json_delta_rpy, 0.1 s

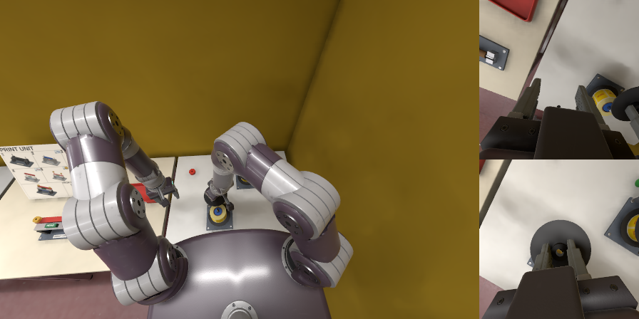R 372 81 150, 27 22 -94, 66 -76 1, 29. L 350 278 181, 0 0 -100, 29 -96 0, 62. Base. Camera 15 -4 909, 58 -5 -82, -8 -100 0

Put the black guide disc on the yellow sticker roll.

{"right": {"position": {"x": -15.7, "y": -1.6, "z": -3.2}, "rotation": {"roll": 0.0, "pitch": 0.1, "yaw": 1.5}, "grip": 0.21}}
